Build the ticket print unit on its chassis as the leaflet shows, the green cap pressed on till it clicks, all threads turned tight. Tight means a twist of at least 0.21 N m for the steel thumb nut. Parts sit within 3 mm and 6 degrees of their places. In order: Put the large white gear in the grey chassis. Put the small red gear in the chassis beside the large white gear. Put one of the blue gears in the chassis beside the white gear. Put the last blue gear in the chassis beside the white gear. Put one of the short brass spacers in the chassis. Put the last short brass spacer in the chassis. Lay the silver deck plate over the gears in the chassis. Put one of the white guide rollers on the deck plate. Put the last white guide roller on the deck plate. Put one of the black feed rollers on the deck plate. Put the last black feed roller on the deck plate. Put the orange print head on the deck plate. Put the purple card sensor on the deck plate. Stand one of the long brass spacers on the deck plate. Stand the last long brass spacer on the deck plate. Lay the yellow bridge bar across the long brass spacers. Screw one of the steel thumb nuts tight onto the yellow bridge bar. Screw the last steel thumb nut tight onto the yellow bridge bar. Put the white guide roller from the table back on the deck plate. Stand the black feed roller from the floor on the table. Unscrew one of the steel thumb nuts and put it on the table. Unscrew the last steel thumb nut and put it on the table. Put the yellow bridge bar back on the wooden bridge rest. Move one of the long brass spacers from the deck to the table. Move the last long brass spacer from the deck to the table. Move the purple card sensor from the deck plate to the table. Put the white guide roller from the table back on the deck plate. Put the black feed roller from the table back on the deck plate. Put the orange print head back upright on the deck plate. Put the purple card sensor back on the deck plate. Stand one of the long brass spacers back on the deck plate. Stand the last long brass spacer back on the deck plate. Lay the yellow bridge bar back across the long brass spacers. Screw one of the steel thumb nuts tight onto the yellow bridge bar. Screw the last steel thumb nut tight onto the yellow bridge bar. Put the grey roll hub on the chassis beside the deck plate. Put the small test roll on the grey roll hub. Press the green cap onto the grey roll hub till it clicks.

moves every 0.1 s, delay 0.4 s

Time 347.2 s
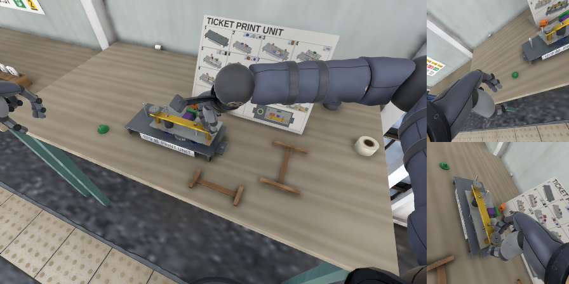C550 R500603351500600500468500595036t515521625i523572625m506573625r490540566l479539559e586550317 L390588346500600500480500402037t515479624i524427625m506427625r490459566l479461560e360560245 E492550

R498500500 E619496
E588497
E552498
hold
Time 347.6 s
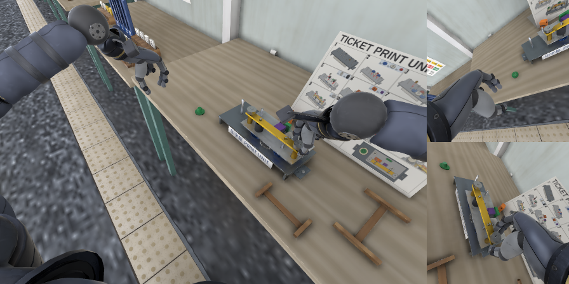C549 R563603333500600500523500597036t515521625i523572625m506573625r490540566l479539559e618550259 L467589387500600500432500427037t515479624i524427625m506427625r490459566l479461560e389561317 E523549

hold
hold
hold
hold
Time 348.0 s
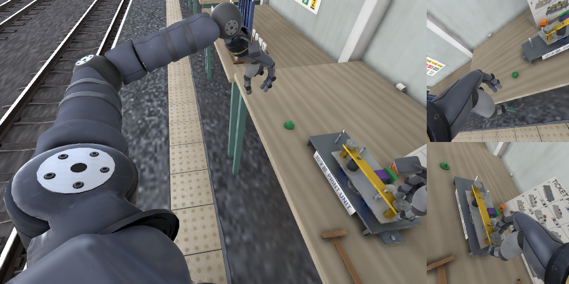C547 R600604297499600500561500579036t515521625i523572625m506573625r490540566l479539559e619550207 L535589387500600500407500462037t515479624i524427625m506427625r490459566l479461560e435561356 E548548

hold
E498500
E487501
E467503
E440505
E412508
E386510
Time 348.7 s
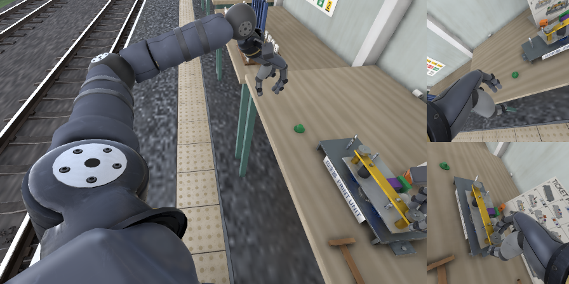C547 R602604294499600500564500577036t515521625i523572625m506573625r490540566l479539559e618550203 L540589386500600500406500465037t515479624i524427625m506427625r490459566l479461560e438561358 E550548

E364511
E346512
E333513
E326514
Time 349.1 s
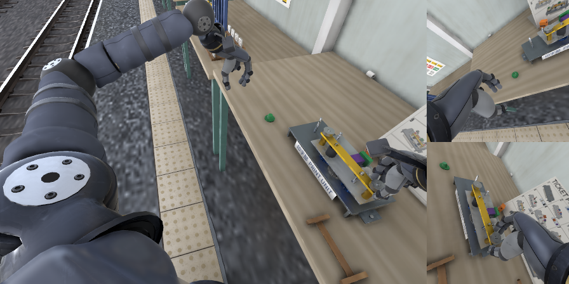C549 R587603314499600500546500589036t515521625i523572625m506573625r490540566l479539559e621550228 L507589391500600500415500447037t515479624i524427625m506427625r490459566l479461560e414561342 E538549

E325515
E329514
E339513
E354512
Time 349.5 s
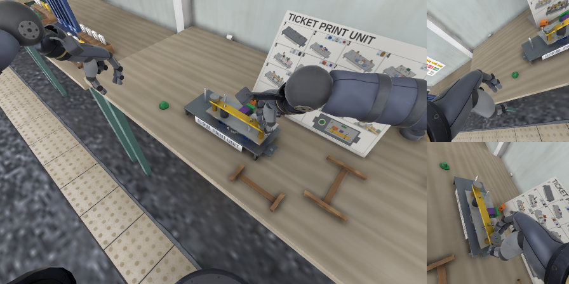C552 R522602350500600500486500599036t515521625i523572625m506573625r490540566l479539559e600549300 L413588365500600500463500407037t515479624i524427625m506427625r490459566l479461560e365560272 E502552

E374511
E399509
E427506
E456503
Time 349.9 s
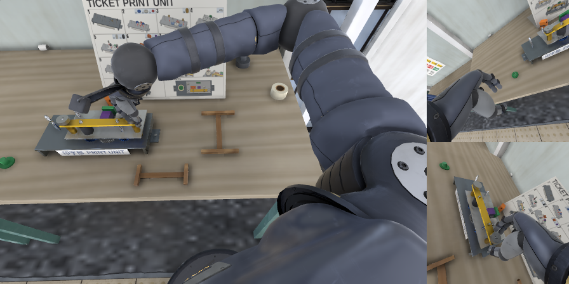C555 R446601340500600499429500570036t515521625i523572625m506573625r490540566l479539559e539548348 L350587285500600500527500404037t515479624i524427625m506427625r490459566l479461560e370559182 E465555

hold
hold
hold
hold
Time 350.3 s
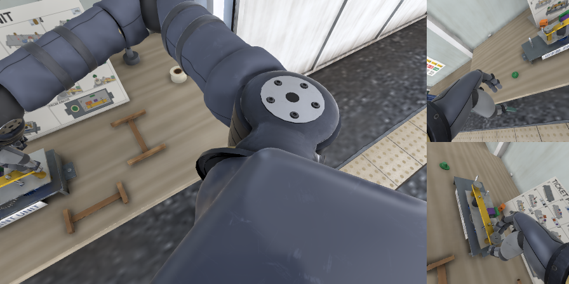C558 R398600295500600500402500521036t515521625i523572625m506573625r490540566l479539559e471547351 L346586197500600500574500433037t515479624i524427625m506427625r490459566l479461560e418558121 E432558

hold
hold
R501491498
R502481501
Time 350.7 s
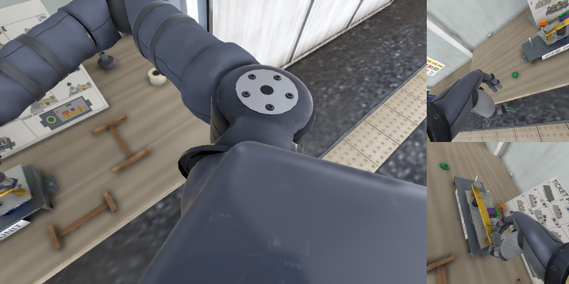C558 R393600287500600500401500513036t515521625i523572625m506573625r490540566l479539559e462547349 L349586186500600500579500439037t515479624i524427625m506427625r490459566l479461560e426558115 E428558

R505475513
R510476526
R515483539500499500500
R518491546500497500500e552501528
R518497549500495500500e558502527
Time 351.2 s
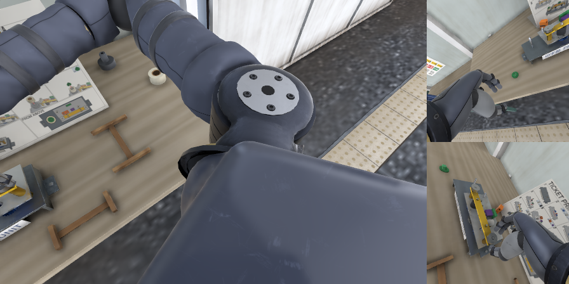C558 R394597287500600500401500513036t515521625i523572625m506573625r490540566l479539559e463545349 L349586186500600500579500439037t515479624i524427625m506427625r490459566l479461560e427558115 E428558

R518498548500493500500e557506522
R518499548501492500500
R517499549501491500500
R517499549500491500500
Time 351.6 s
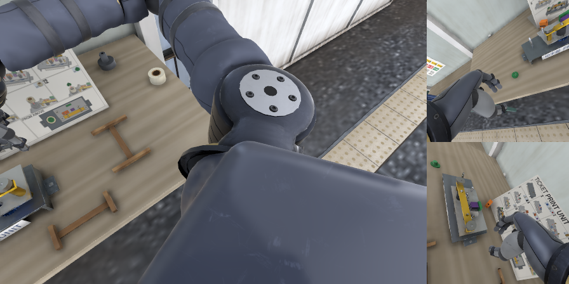C558 R400589306500600500401500510036t515521625i523572625m506573625r490540566l479539559e477543358 L349586186500600500579500439037t515479624i524427625m506427625r490459566l479461560e426558115 E428558

R518499548500491499500
R518500548500491499500
R517499548500490500500
R518499548501490500500
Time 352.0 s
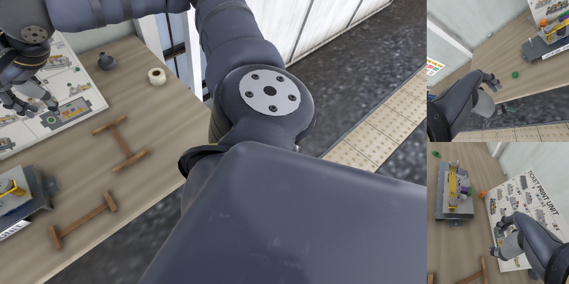C558 R407588328500600500400500498036t515521625i523572625m506573625r490540566l479539559e499545366 L349586186500600500579500439037t515479624i524427625m506427625r490459566l479461560e426558115 E428558

R518499548501490500500
R518499548500491500500
R518499548500491500500
R517499548501490500500
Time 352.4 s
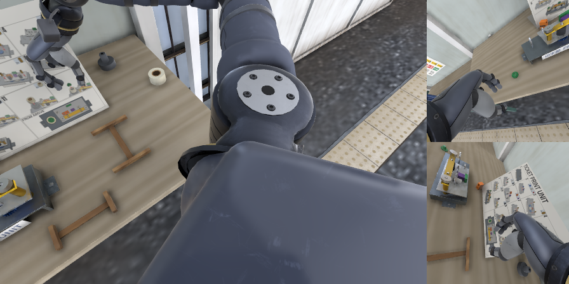C558 R414588349500600499401500484036t515521625i523572625m506573625r490540566l479539559e515547367 L349586186500600500579500439037t515479624i524427625m506427625r490459566l479461560e426558115 E428558

R517498548501490500500
R518498548501490500500e486498501 Le489503510
R518499548501491500500e479497502
R517498548501492500500
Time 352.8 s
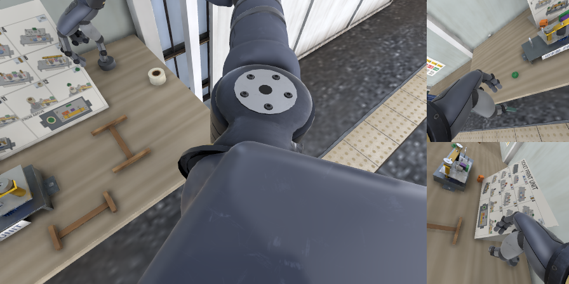C558 R421587371500600499404500471036t515521625i523572625m506573625r490540566l479539559e522548367 L349586186500600500579500439037t515479624i524427625m506427625r490459566l479461560e426558115 E428558

R518499546500492499500
R517499542500494499500
R516499537501496500500
R513500527
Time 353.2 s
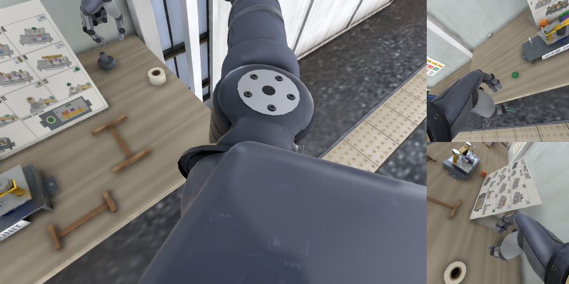C558 R428586393500600500409500459036t515521625i523572625m506573625r490540566l479539559e520547367 L349586186500600500579500439037t515479624i524427625m506427625r490459566l479461560e426558115 E428558

R510500516501499499500
R506499505
hold
hold
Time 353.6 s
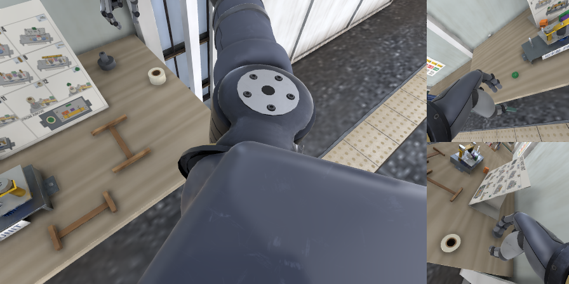C559 R435586412500600499412499452036t515521625i523572625m506573625r490540566l479539559e510547367 L349586186500600500579500439037t515479624i524427625m506427625r490459566l479461560e427558115 E428558

hold
L504504489
L507507479500501499500
L511511466501504497500
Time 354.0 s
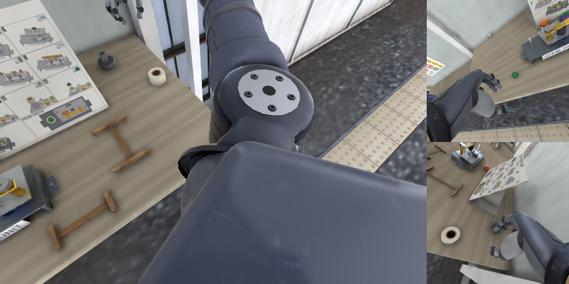C558 R436586416501600500413500451036t515521625i523572625m506573625r490540566l479539559e504546366 L349586186500600500579500439037t515479624i524427625m506427625r490459566l479461560e427558115 E428558

L513514457502507495500
L513516453502510492500
L513517455501512490500
R502501494 L512519457500513489500
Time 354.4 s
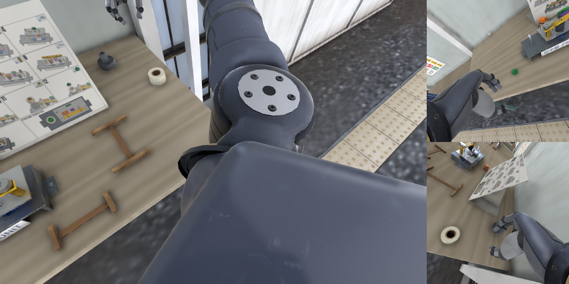C559 R436586416501600500413501451036t515521625i523572625m506573625r490540566l479539559e504546366 L351588180501600499578499438037t515479624i524427625m506427625r490459566l479461560e429558112 E428558

L512521458500514488500
L512523460500514488500
L512525461499513489500
L511528462498513489500
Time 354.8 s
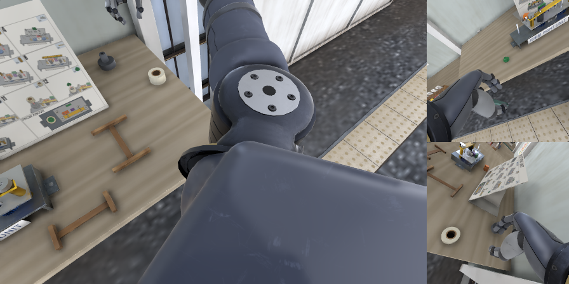C558 R436586416501600500413501451036t515521625i523572625m506573625r490540566l479539559e504546366 L356593164511599501570493428037t515479624i524427625m506427625r490459566l479461560e437556107 E428558

L510530464497514489500
L510532466497514489500
L510534467496513490500e479509516
L510536468496513490500e479509518
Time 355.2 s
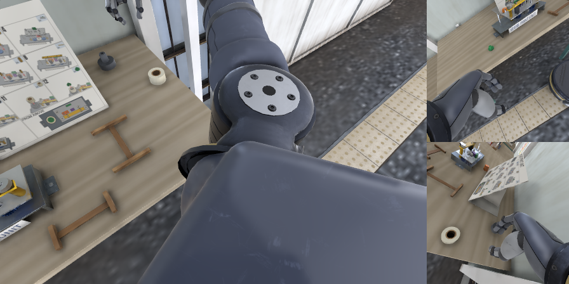C558 R436586416501600500413501451036t515521625i523572625m506573625r490540566l479539559e504546366 L362603145529596496550481415037t515479624i524427625m506427625r490459566l479461560e437558107 E428558

L509537469496513491500
L508538470496511493500
L508537472496508495500
L506529478497504497500
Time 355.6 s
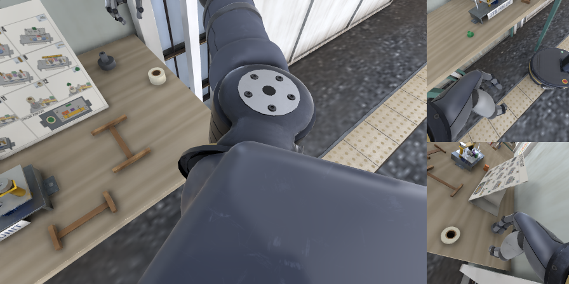C558 R436586416501600500413501451036t515521625i523572625m506573625r490540566l479539559e504546366 L367616130542590485528471409037t515479624i524427625m506427625r490459566l479461560e431562112 E428558

L504519484
L501510491
L500505496
hold
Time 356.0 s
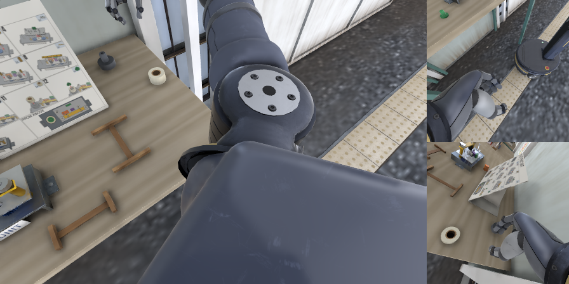C558 R436586416501600500413501451036t515521625i523572625m506573625r490540566l479539559e504546366 L372631119548584474512464407037t515479624i524427625m506427625r490459566l479461560e424567119 E428558

hold
L499501498
hold
L499501498
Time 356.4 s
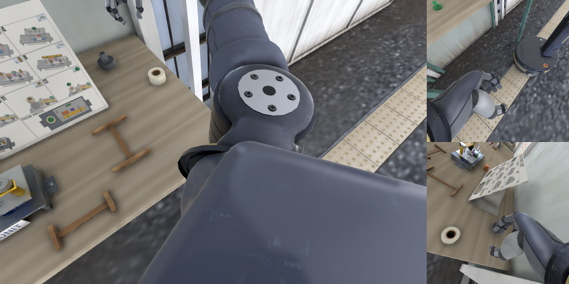C558 R436586416501600500413501451036t515521625i523572625m506573625r490540566l479539559e504546366 L372634116548584473512464408037t515479624i524427625m506427625r490459566l479461560e422570121 E428558

L500500497
hold
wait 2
E506499
E522494
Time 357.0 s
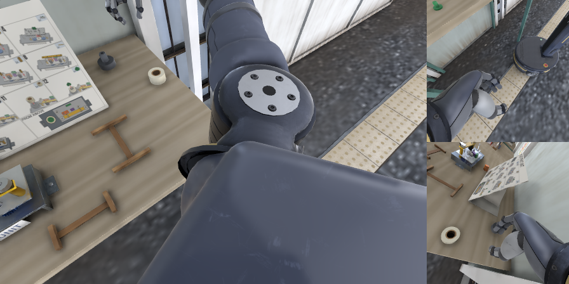C558 R436586416501600500413501451036t515521625i523572625m506573625r490540566l479539559e504546366 L373634116548584473512463408037t515479624i524427625m506427625r490459566l479461560e423569121 E428558

E547487
E575478
E603470
E628463
E649457
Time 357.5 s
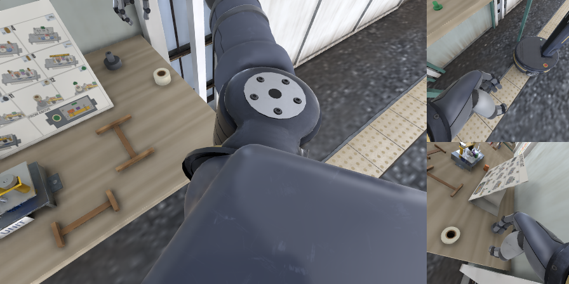C558 R441586418501600500412501453036t515521625i523572625m506573625r490540566l479539559e507546366 L370634119547584472509463407037t515479624i524427625m506427625r490459566l479461560e420569123 E429558

E663453
E670450
E671450
L498502500 E666452
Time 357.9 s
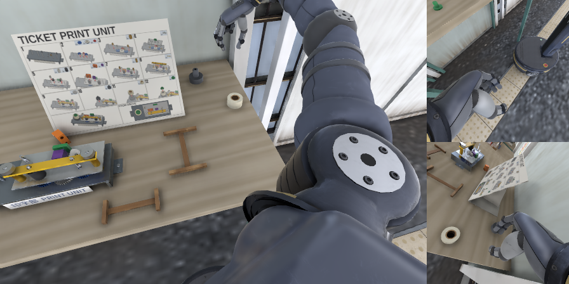C550 R529588423501600499400501498036t515521625i523572625m506573625r490540566l479539559e566548347 L332636188529584454467463413037t515479624i524427625m506427625r490459566l479461560e379572169 E456550

E654455
E635461
E611467
E583476
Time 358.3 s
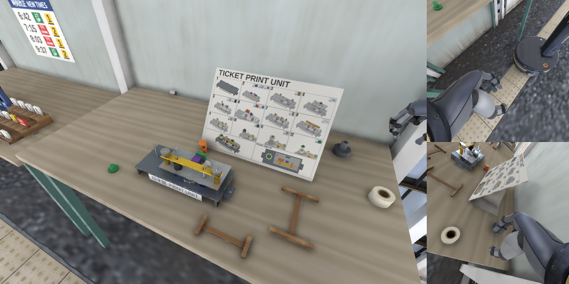C538 R649592353500600499424501565036t515521625i523572625m506573625r490540566l479539559e625552272 L345640308491584446418463457037t515479624i524427625m506427625r490459566l479461560e367576263 E498538

E553485
hold
hold
hold
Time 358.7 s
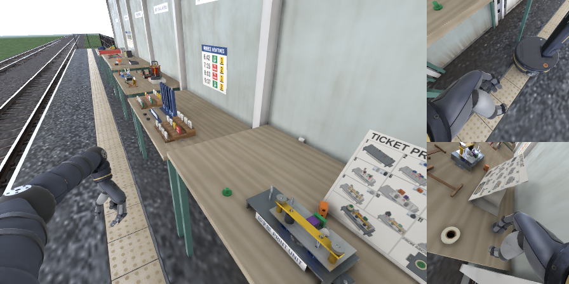C528 R692596252500600499471501596036t515521625i523572625m506573625r490540566l479539559e628556196 L412644379463584459407463508037t515479624i524427625m506427625r490459566l479461560e406579329 E530528

hold
hold
hold
R495500494500502500500 L506502496499500500500
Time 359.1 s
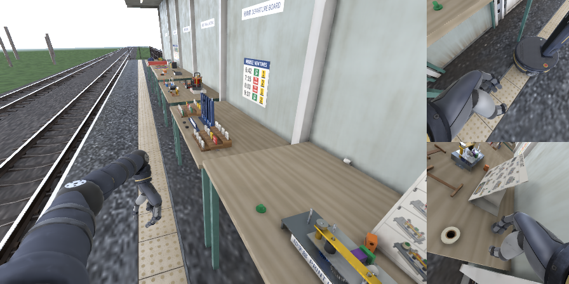C526 R693597226499600499484501599036t515521625i523572625m506573625r490540566l479539559e623557179 L433645389458584465409463521037t515479624i524427625m506427625r490459566l479461560e421580340 E538526

R497500488500505500500 L514502489498500500500
R499500482500509500500 L524502481495500500500
R501500479500512500500 L531502475492499501500
R501500479500513500500 L537503472489498502500
R501500481500512499500 L539504471488497502500e511504505
R500500484500509499500 L540504471487497502500e515506505
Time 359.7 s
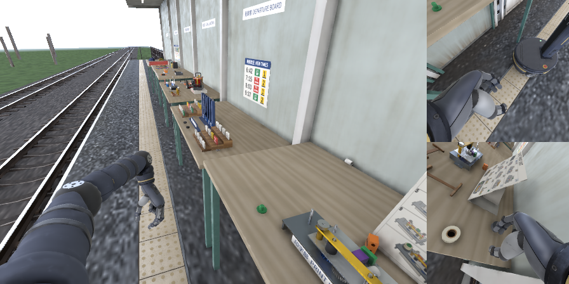C526 R694597223499600499488501599036t515521625i523572625m506573625r490540566l479539559e622557177 L437645387458583464409464522037t515479624i524427625m506427625r490459566l479461560e419580339 E538526

R498500488500506500500 L539503471488497502500
R496500494 L537504472489498502500
R495500498 L533503474491498501500
L524502481494498500500
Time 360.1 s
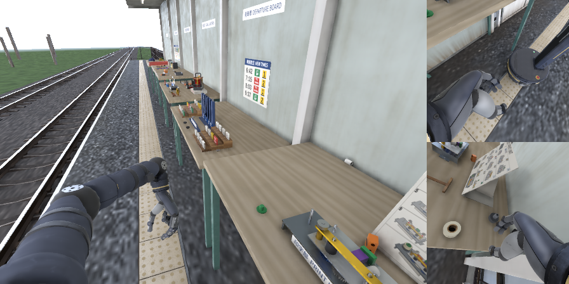C526 R697597215499600500506500600036t515521625i523572625m506573625r490540566l479539559e620558170 L452646375457576451410464525037t515479624i524427625m506427625r490459566l479461560e419582339 E538526

L515502487
L507502494
L501501498500500500500
L499501500
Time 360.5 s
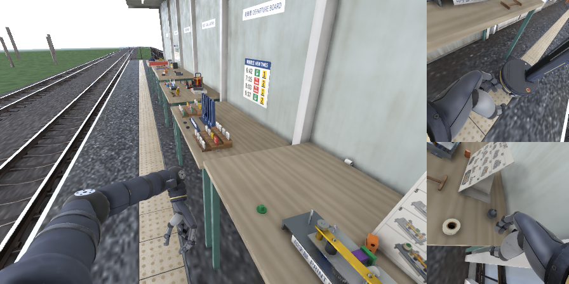C526 R698597211499600500511500599036t515521625i523572625m506573625r490540566l479539559e620558168 L468646362456566439410466527037t515479624i524427625m506427625r490459566l479461560e423587339 E538526

hold
hold
hold
hold
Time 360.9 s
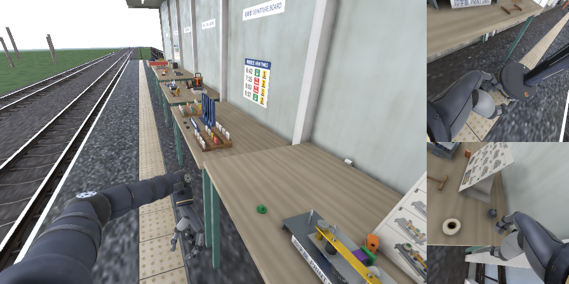C526 R698597211499600500511500599036t515521625i523572625m506573625r490540566l479539559e620558169 L473646359457564437410466527037t515479624i524427625m506427625r490459566l479461560e424588339 E538526

R495499500 L499502500
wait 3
R494490501 L495500508501499499500
R492479503 L492499517503497499500
R487469513500502499500 L491498522505493498500
R481466524500503499500e503489509 L491498522508491497500
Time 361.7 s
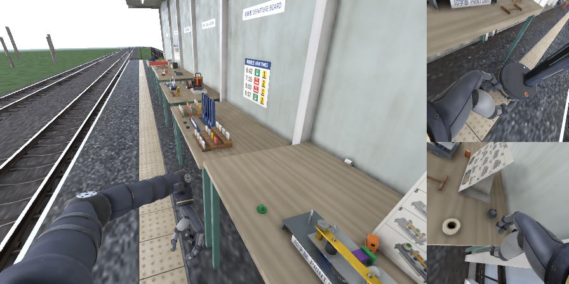C526 R698597211499600500511500599036t515521625i523572625m506573625r490540566l479539559e620558169 L473646359457564437410466527037t515479624i524427625m506427625r490459566l479461560e424588339 E538526

R475472534500506500500e501492504 L490497521509489497500
R471481541500509500500 L491497519510488498500
R468488544500511500500 L492498517510488498500
R466490543500511500500 L492498516510489499500
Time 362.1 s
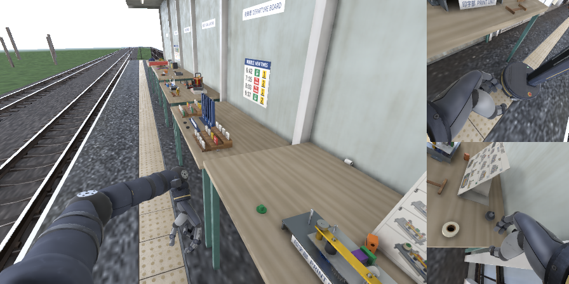C526 R696589213499600500512500599036t515521625i523572625m506573625r490540566l479539559e619556168 L471645365461567437408467521037t515479624i524427625m506427625r490459566l479461560e424587339 E538526

R462490541501512500500 L492498517511489499500
R460489540501512500500 L492499517511488500500
R457488537500512501500 L492499516510488500500
R456488535500512501500 L492498517510488501500
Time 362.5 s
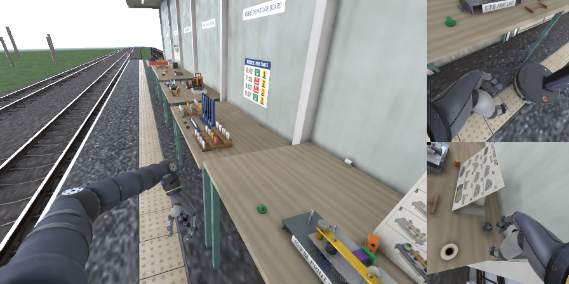C526 R686580230500600499524501597036t515521625i523572625m506573625r490540566l479539559e618554164 L468644373474577442405468501037t515479624i524427625m506427625r490459566l479461560e418584338 E538526

R454489532501512500500e503494508 L493498517510488502500
R452490529501512500500e503491509 L493499516510489502500
R450489526500511501500e504492511 L493499516510489502500
R448489523500511501500 L493499516510488503500
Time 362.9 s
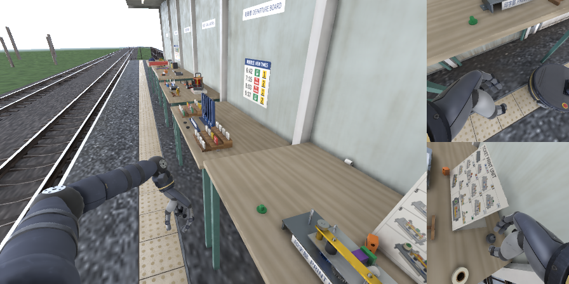C526 R673576245500600500538500593036t515521625i523572625m506573625r490540566l479539559e617554163 L466643380482585450407469482037t515479624i524427625m506427625r490459566l479461560e411580335 E538526

R447489521500511501500 L493499517510488504500
R447490518500510500500 L493499517510489504500
R449492515500508500500 L493498517509489505500
R453497513500505501500 L493498517509488505500
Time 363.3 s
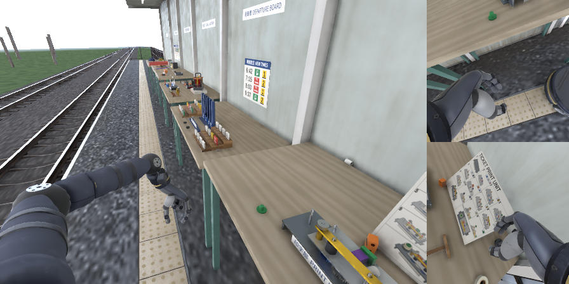C526 R654571258500600500554500584036t515521625i523572625m506573625r490540566l479539559e618551166 L464642387487591460412471462037t515479624i524427625m506427625r490459566l479461560e406577333 E538526

R466505509 L493498519508489505500
R481510504 L492499521507490505500
R492509501 L493499520505493504500e511501508
L494499517e513500510
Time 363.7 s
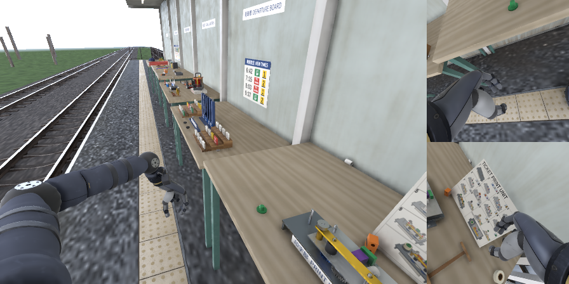C526 R632567266501600500566499575036t515521625i523572625m506573625r490540566l479539559e620547174 L461641395487595472422473443037t515479624i524427625m506427625r490459566l479461560e403574331 E538526

L496500510501499501500e511502508
L497502504
hold
hold
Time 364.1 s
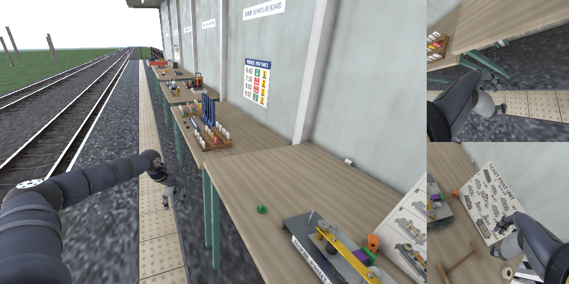C526 R620569269500600500568500573036t515521625i523572625m506573625r490540566l479539559e621546178 L459640404484597480435474429037t515479624i524427625m506427625r490459566l479461560e405574332 E538526

L501492496
L504481493500501500500
L507468489501503499500
L510459485501505498500
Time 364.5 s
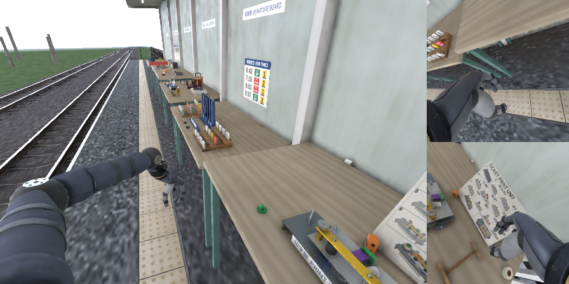C526 R620569269500600500568500573036t515521625i523572625m506573625r490540566l479539559e621546178 L457640407483597481436474427037t515479624i524427625m506427625r490459566l479461560e406574333 E538526

L514454481501508498500
L518455478502511497500
L523459475502512497500
L527463473502512496500
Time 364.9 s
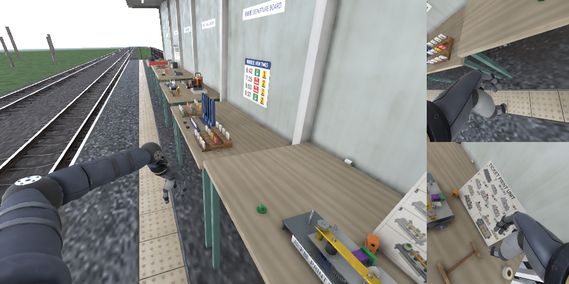C526 R620569269500600500568500573036t515521625i523572625m506573625r490540566l479539559e621546177 L460632405483597482435475428037t515479624i524427625m506427625r490459566l479461560e404571332 E538526

L532469472502513496500
L535475471502513496500
L539481469502513496500
L541486469502513495500
